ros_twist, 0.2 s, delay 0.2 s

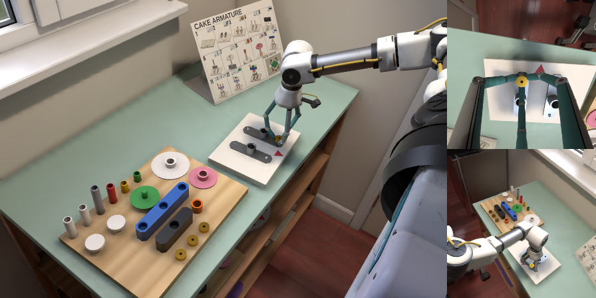R 418 -582 49, 0 0 -100, 36 93 0, 22, tips 0 -17 199, 16 9 199, -14 9 199. Base. Camera 86 277 830, 39 -62 -69, -81 -58 7

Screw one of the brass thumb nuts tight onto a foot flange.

twist: {linear: {x: -0.002, y: 0.001, z: -0.001}, angular: {x: 0.00, y: 0.00, z: -2.03}}
gripper: {position: 0.008}
thumb: {thumb_x: 0.000, thumb_y: 0.000, thumb_z: 0.000}
index: {index_x: 0.000, index_y: 0.000, index_z: 0.000}
middle: {middle_x: 0.000, middle_y: 0.000, middle_z: 0.000}
cmd_vel: {linear: {x: 0.000, y: 0.000}, angular: {z: 0.00}}
